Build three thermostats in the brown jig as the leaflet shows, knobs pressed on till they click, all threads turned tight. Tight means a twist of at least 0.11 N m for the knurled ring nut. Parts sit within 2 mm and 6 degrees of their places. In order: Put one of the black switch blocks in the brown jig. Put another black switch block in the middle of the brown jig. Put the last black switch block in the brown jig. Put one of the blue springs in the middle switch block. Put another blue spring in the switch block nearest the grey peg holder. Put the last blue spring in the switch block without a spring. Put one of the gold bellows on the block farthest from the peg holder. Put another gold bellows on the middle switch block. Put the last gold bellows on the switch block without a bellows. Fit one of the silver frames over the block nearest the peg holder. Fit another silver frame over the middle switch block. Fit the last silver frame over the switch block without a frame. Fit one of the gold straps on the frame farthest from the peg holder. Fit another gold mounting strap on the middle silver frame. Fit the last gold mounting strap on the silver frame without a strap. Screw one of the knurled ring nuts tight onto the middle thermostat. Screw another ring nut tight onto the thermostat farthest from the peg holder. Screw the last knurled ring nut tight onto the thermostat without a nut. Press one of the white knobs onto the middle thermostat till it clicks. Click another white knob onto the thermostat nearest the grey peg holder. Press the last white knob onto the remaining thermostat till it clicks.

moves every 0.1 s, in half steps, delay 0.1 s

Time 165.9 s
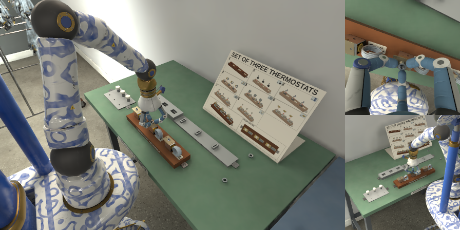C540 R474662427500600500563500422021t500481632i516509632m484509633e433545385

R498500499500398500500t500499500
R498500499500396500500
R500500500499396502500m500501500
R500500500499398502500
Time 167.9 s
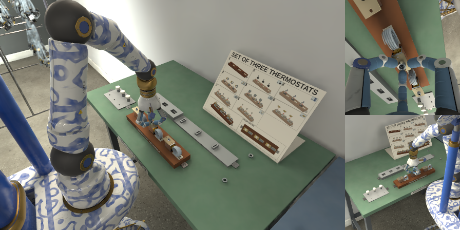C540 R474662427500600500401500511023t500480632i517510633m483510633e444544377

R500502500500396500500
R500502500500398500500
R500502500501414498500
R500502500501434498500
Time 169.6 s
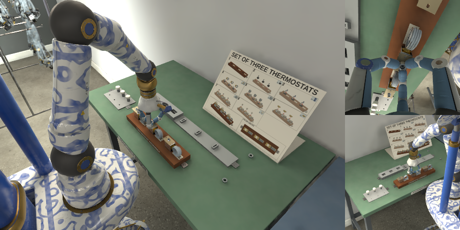C540 R474663427501600500404501471013t500485632i513507632m489507632e445544377

R498500499500606500500
R500500500500604500500e486500509
R500500500500606500500t500504498
R500500500500606500500
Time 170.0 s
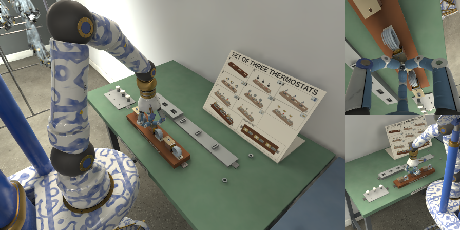C540 R474663427501600500412501547013t500485632i513507632m488507632e443544379

R501500498502604501500
R500500500502604501500
R500500500499604502500
R500500500499604502500m504495497
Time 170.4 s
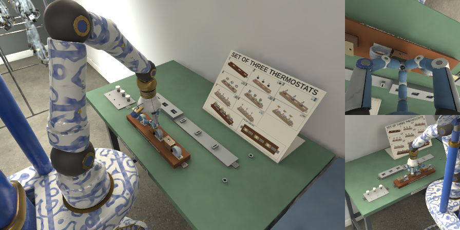C540 R474663427500600500471500596013t500485632i513507632m488507632e441544380

R500498500500604500500
R500498500500606500500
R500500500500606500500
R500500500500604500500
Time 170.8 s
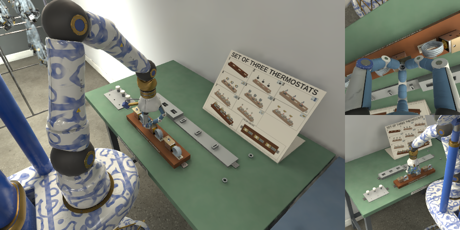C540 R474663427500600499548501588013t500485632i513507631m488507632e440544381

R500500500501604498500e483502507
R501500498501606498500
R500498500500606500500
R500498500500604500500
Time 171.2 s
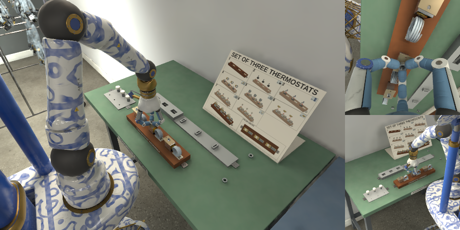C540 R474663427500600500596500528013t500485632i513507631m488507632e437544383

R500500500500604500500
R498500499501602498500
R500500500503602500500
R500500500502604501500
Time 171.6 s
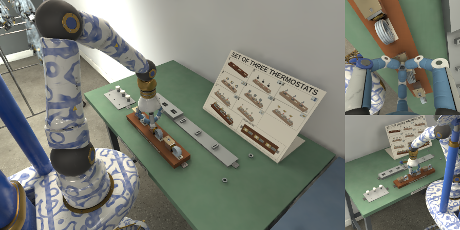C540 R474663427500600500588500453013t500485632i513507631m488507632e434545384

R500498500500606500500e478504516
R500498500500604500500
R500500500501600498500
R500500500500588500500
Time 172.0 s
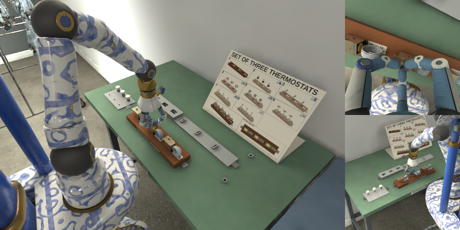C540 R474663427500600500529500404013t500485632i513507631m488507632e430546387

R500500500500566500500
R500500500500538500500
hold
Rt500504497i495498497m505495496
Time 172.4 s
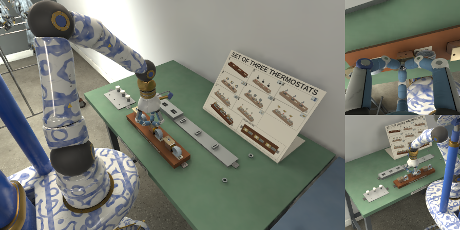C540 R474663427500600500488500401013t500485632i513507631m488507632e428546389

hold
Rt500503498i496498498m504496497
R500498500500498500500t500501499i498499499m501499499
R500498500500496500500t500499500i500501500m500501500
R500500500500494500500t500499500i501501500m499501500
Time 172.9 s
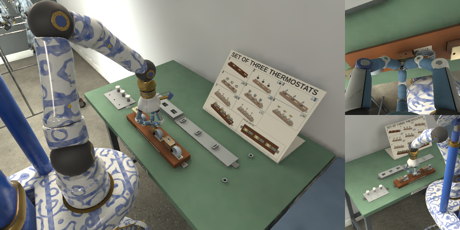C540 R474663427500600500489500401014t500484632i513507632m487507632e428546388

R500500500500490500500t500498500i502501500m498501500
R500498500500470500500t500498500i502501499
R500496500500446500500t500498500m498501500
R501496498500422500500i501501500m498501500
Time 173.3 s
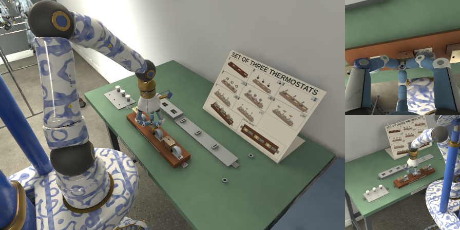C540 R474663427500600500507500400019t500482632i515508632m485508633e430546387

R501498498500406500500m498501500
R500498500500398500500t500499501i501501501
R500498500498396499500
R500498500498394499500
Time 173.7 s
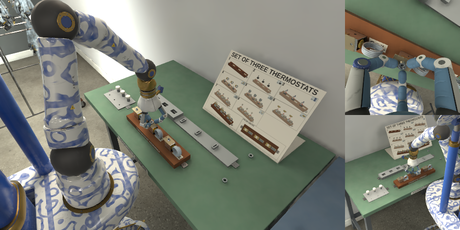C540 R474662427500600500570500429022t500481632i516509632m483509633e434545384

R500500500499396502500
R500500500499396502500e508500497
R500500500500396500500
R498500499500396500500
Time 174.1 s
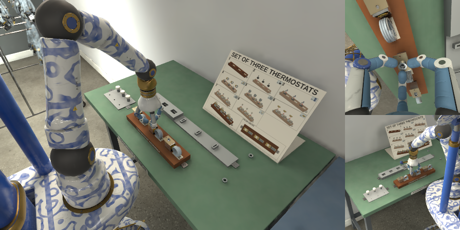C540 R474662427500600500600500499023t500480633i517509632m483509633e436544382

R501500498500398500500
R500500500500396500500
R500498500500396500500
R500498500499396502500
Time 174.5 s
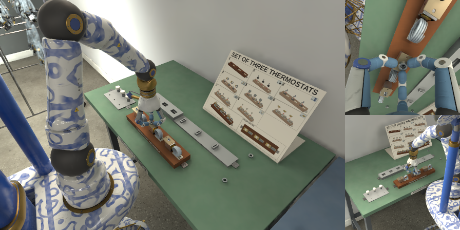C540 R474662427500600500572500570023t500480633i517509632m483509633e439544381

R500500500499396502500
R500502500500394500500
R500500500501396498500
R500498500500396500500e503500497
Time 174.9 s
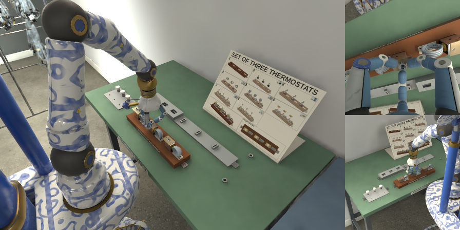C540 R474662427500600500501500600023t500480633i517509632m483509633e441544379

R500500500498394499500
R500500500500396500500
R501500498500396500500
R501500498500396500500
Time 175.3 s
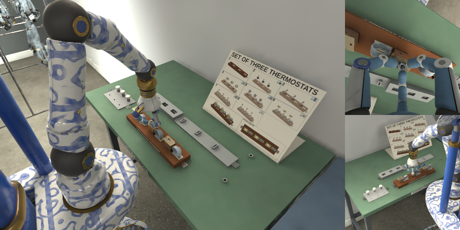C540 R474662427500600500430500572023t500480633i517509632m483509633e443544378

R500500500500396500500
R499500502500396500500
R500500500500396500500
R500500500501396498500
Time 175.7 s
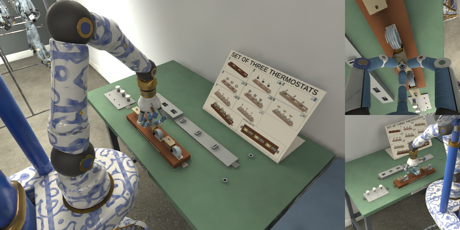C540 R474662427500600500400500501023t500480633i517509632m483509633e445544377

R500502500501398498500
R498502499500412500500e503500500
R500502500500434500500
R500502500500462500500
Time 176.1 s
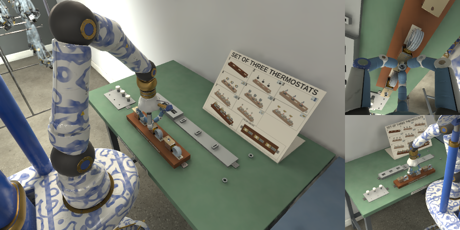C540 R474663427500600500422500437023t500480633i517509632m483509633e446544377

R501500498500488500500
hold
hold
R500500500500502500500t500503500i498499500m503499500
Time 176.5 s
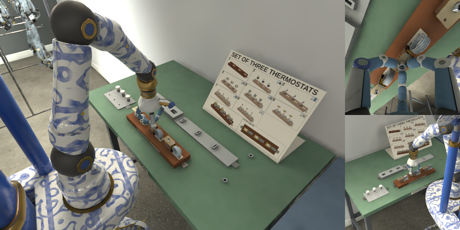C540 R474663427500600500430500429023t500480633i517509632m483509633e446544377

R499500502500504500500t500505500i496498500m504498500
R499500502500506500500t500505500m504498500
R500500500500512500500t500505500i496498500m504497500
R500500497500530500500t500499500i500499500m501500500
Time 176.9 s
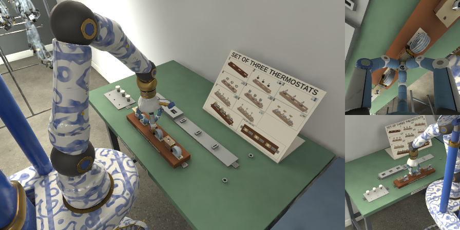C540 R474663427500600500427500432015t500485633i514508633m486508633e446544377

R498500499500554500500t500501498i497498498m503498497
R500500500500578500500t500503496i495497496m506496495
R500500500500596500500t500506496i493497495m507495495
R500500500500602500500t500505497m506496496
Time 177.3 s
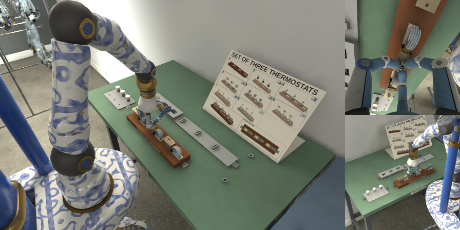C540 R474663427501600500404501472014t500485632i513507632m488507632e445544378

R500498500500604500500
R500498500500604500500t500504498
R500500500500604500500
R500500500500604500500
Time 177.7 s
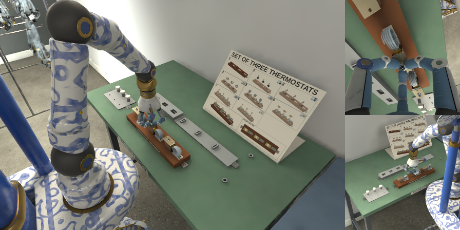C540 R474663427501600500412501547013t500485632i513507632m488507632e443544379

R500500500502606501500
R500500500502604501500
R500498500500602500500e486500509
R500498500499604502500
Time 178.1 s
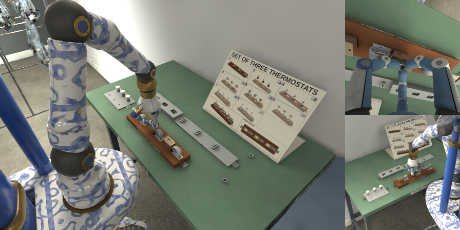C540 R474663427500600500471500596013t500485632i513507632m488507632e441544380

R500500500500604500500
R501500498500606500500
R500498500500606500500
R500498500500606500500
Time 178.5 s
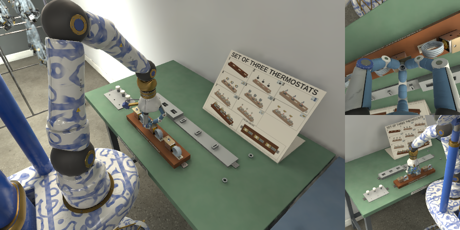C540 R474663427500600500548500588013t500485632i513507632m488507632e439544382

R500500500500604500500
R498500499500604500500
R500500500501604498500
R500500500501604498500e482502508
